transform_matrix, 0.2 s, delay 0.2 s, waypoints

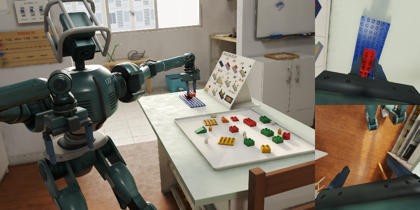R 343 -237 182, 0 0 -100, 0 100 0, 110. L -49 773 59, 12 -7 -99, -52 -85 0, 31. Base. Camera 1091 -579 558, -70 65 -31, 69 72 -7
right matrix: -1.000 0.000 0.000 0.343 0.000 1.000 0.000 -0.237 0.000 0.000 -1.000 0.182; gripper: 0.110
left matrix: 0.847 -0.520 0.115 -0.049 -0.515 -0.854 -0.068 0.773 0.134 -0.002 -0.991 0.059; gripper: 0.031
base: 0.000 0.000 0.000

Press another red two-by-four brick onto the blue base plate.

right matrix: -1.000 0.000 0.000 0.342 0.000 1.000 0.000 -0.237 0.000 0.000 -1.000 0.182
left matrix: 0.847 -0.521 0.108 -0.053 -0.517 -0.853 -0.062 0.777 0.124 -0.003 -0.992 0.054; gripper: 0.001
